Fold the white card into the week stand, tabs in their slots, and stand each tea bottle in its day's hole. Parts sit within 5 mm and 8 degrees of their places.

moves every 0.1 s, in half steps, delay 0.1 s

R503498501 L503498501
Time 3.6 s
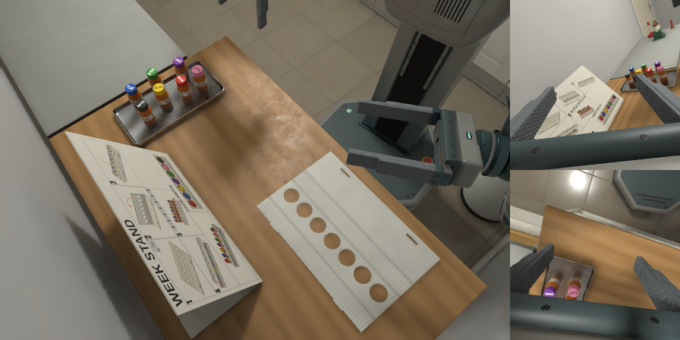C563 R483659439500600500573500432128e460620516 L533624328405507529530533590128e641691317

B496497501
B487488503
B475477506
B465467508
B460463509
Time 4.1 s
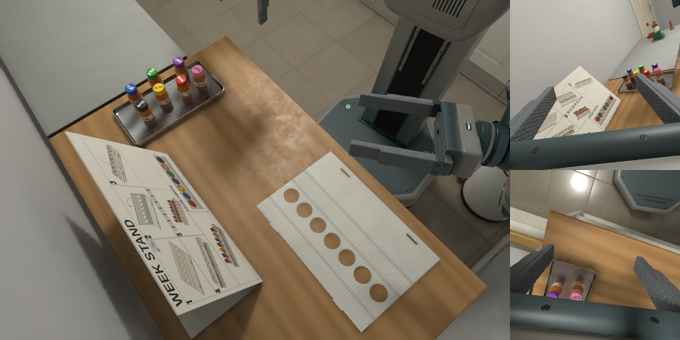C563 R484659446500600501574500433128e459620521 L535625335404507528529533590128e642691324

B462465509
B470473507
B482483504
hold
hold
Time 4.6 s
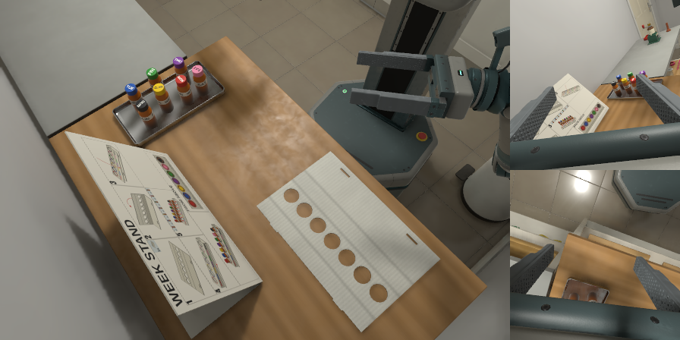C563 R483659465500600500576500435128e457620539 L537624356404507526527533591128e646691348

hold
hold
hold
hold
hold
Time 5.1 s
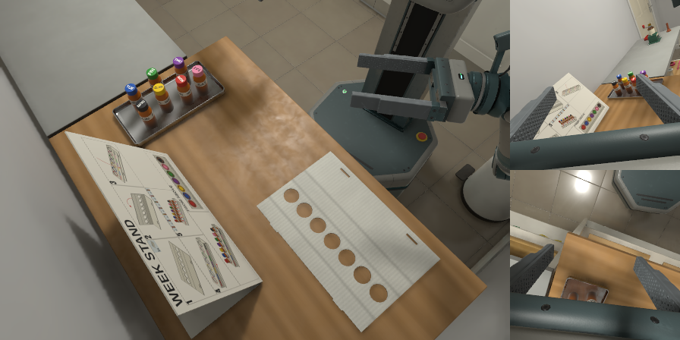C563 R483659464500600500576500435128e457620539 L537624355404507526527533590128e645691347

hold
hold
hold
hold
R508502490498506497460 L497506499498502497460
R513506478498512492460 L491514494498502492460
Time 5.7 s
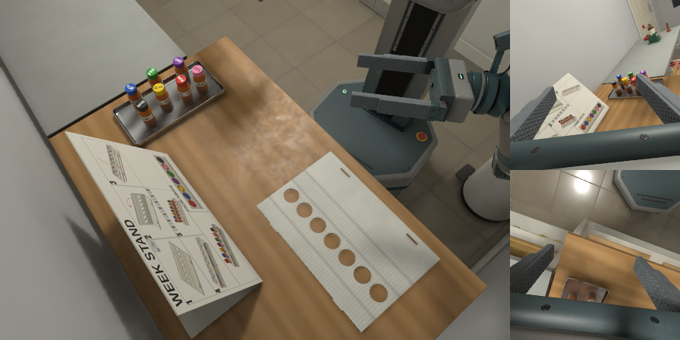C563 R483659464500600500576500435128e457620539 L537624355404507526527533591128e645691347

R521512462496520489460 L485522490496504489460
R527518451495526484460 L481526488495506484460
R533522438493534481460 L477532486494506483460
R538524431491540477460 L475536485493508481460
R540526422490542476462 L471542483491508477466
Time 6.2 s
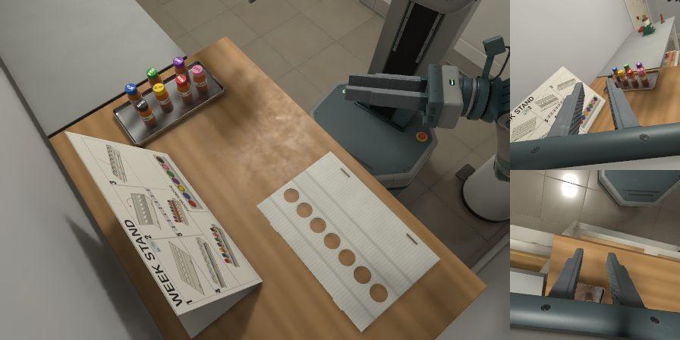C563 R488662456510599496564491424024e455624533 L533629353406517529533533589020e644687343

R543526420490544476500 L467548480489510474500
R542528419492544475500 L464550480488510472500
R542528419491544473500 L463552478490510471500
R541528417489544474500 L462554476489510470500
R539526418489544474500 L464554475489512470500
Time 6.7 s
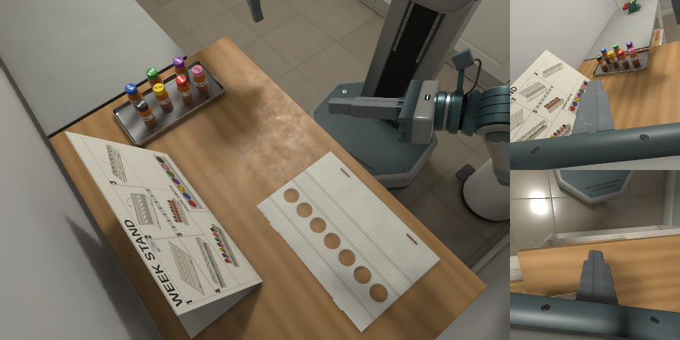C563 R495668440524596486536478409000e454630525 L526639349412535533545532584000e638679337

R541526417489544474500e500532472 L464554475489512470500
R538526416489544474500 L465554477489512470500
R538526416489544474500 L465552477489510470500
R538526416489544474500 L465552477487510471500
R536524417489546474500 L464552475487510471500
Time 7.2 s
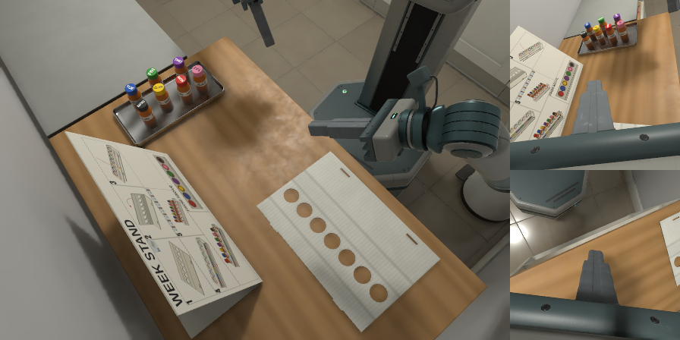C563 R503674423534589471503468405000e454637519 L518650344425554537558527577000e629670332

R538524416489546474500 L464552475487510471500
R536524417490546476500 L466552474489510470500e435456493
R536524417490544476500 L466550474489510470500
R535524416489544474500 L466550474490510471500
R535524416489544474500 L464550475488510472500
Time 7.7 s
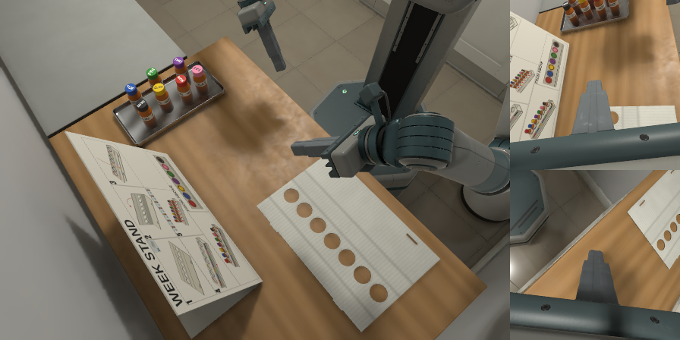C563 R509679406537581455468465412000e455647513 L511661339440571537568520570000e617661330

R534524417489544474500 L466552474487510471500
R534526417490544476500 L466550474487512471500
R534524417490544476500 L467550473487512471500
R532524418489546474500 L466550474487510471500
R532524418489546474500 L467552473487510471500
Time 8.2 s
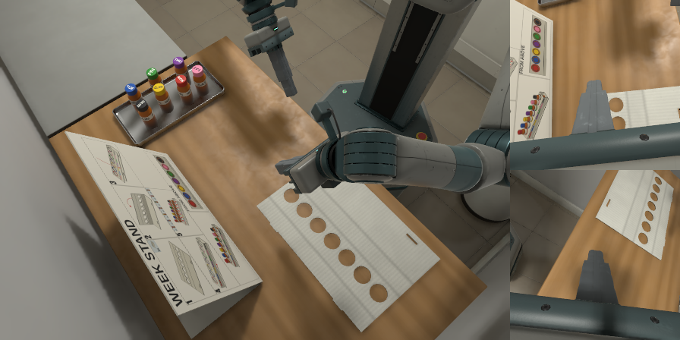C563 R516684390535571439438469428000e460660505 L503671333459584536577511563000e603651331

R530526419489546474500 L467552473485508472500
R530524419490546476500 L468554475482506474500
R530526419490546476500 L469556476480506475500
R530524419490546476500 L470558478477504477500
R530526419490544476500 L473560479475504478500
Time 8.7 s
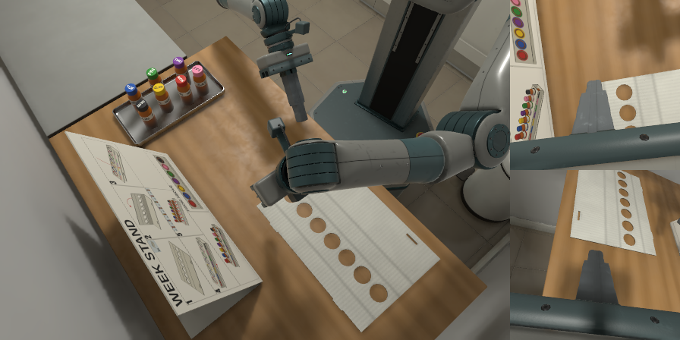C563 R521689375527562427416477450000e468674497 L497681329476593530581502559000e591643335

R529526420490544476500e589594442 L476556479474502481500
R527526421490544476500e596590442 L480552482475500482500
R526524426490544476500 L483546484477500486500
R524522432492540479500 L486542488480500486500
R520518444494534483500 L488536488482500490500
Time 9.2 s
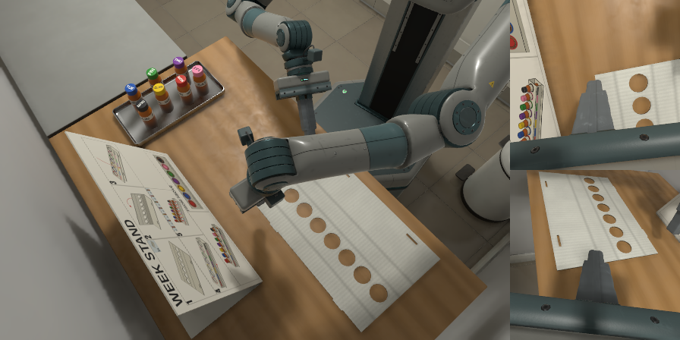C563 R527695357512553416402492481000e489696483 L491694324491599514582500557000e577637344

R515514456494526487500 L490528492485500490500
R510510473497518490500 L494518494
hold
hold
hold
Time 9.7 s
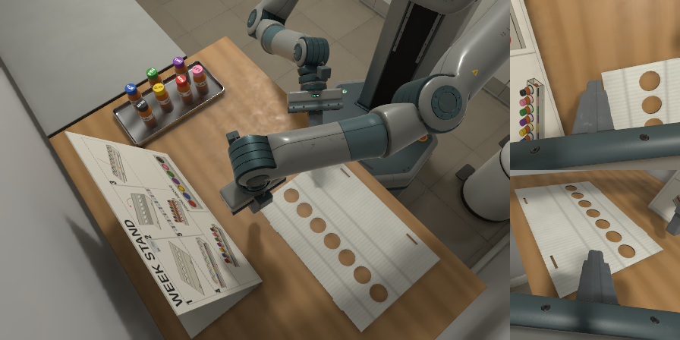C563 R529697350504550414400500495000e499702479 L489699323496600506582499557000e572635348

hold
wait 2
R503496501 L505498504
R504496500 L505496504
hold
L507496503
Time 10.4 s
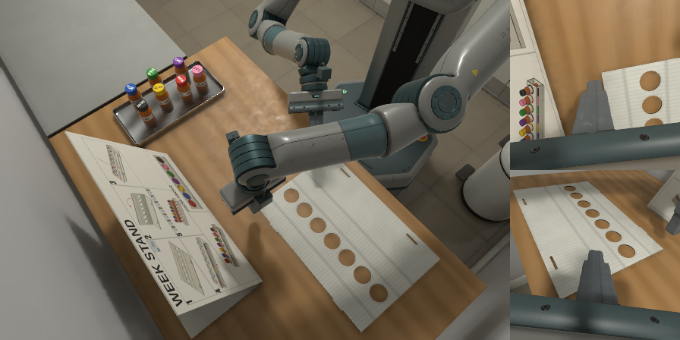C563 R529697350504550414400500496000e500702479 L489699323496600506582500557000e572636348

hold
hold
hold
R504512500 L503512501497498499500
R507528496 L503526498495498496500
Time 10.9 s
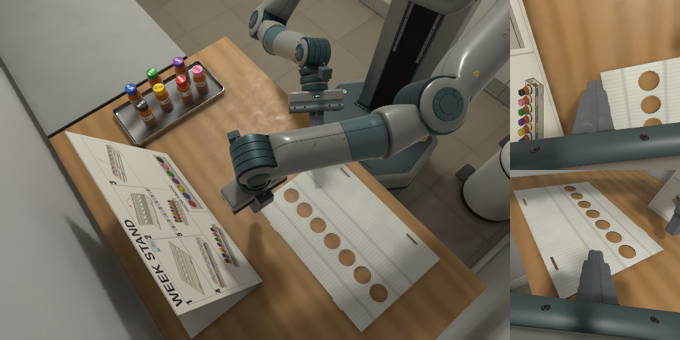C563 R529697350504550414400500496000e500702479 L490699323496600506582500557000e573636348

R511546491 L502542496492498495500
R513554487e549530512 L504548495492500495500
R512550488e567540511 L504546495492500495500
R511540491e575540508 L505536497493500497500
R507526496e554528505 L503522498
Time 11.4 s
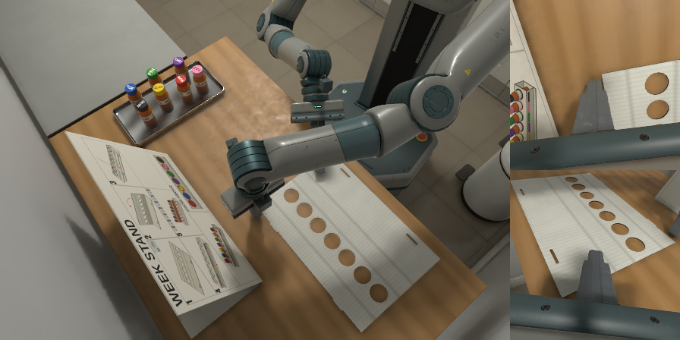C563 R531705348504549413400500495000e506706481 L490707322500600502582499558000e571638350

R503526501503500501500e531516505 L503510498497500499500
hold
hold
hold
hold
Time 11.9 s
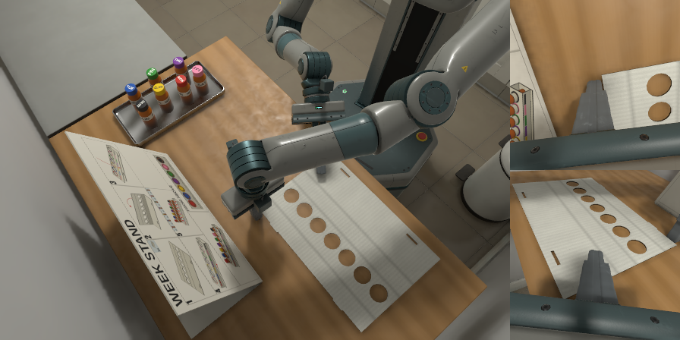C563 R531705348504547412400500495000e513710482 L490708322500600500582500557000e569639352

L505500501
R501528502 L510498505
L511498507
L512498509503500501500
L510496505512500509500
L510494505526500517500
